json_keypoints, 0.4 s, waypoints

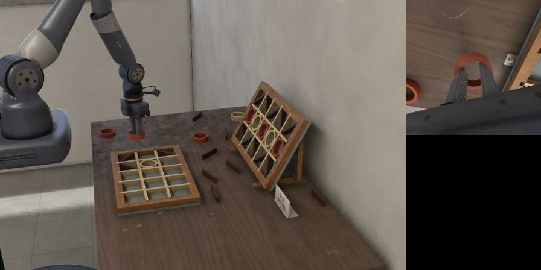R 395 163 54, 0 0 -100, 50 -87 0, 22. Base. Camera 283 -1470 755, 19 89 -41, 98 -22 -2
{"arm": {"points": [395.2, 162.9, 173.6, 384.8, 181.2, 53.6, 405.8, 144.8, 53.6]}, "base": [0.0, 0.0, 0.000]}

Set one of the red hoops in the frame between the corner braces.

{"arm": {"points": [406.6, 68.4, 180.1, 395.2, 88.4, 60.1, 418.1, 48.6, 60.1]}}
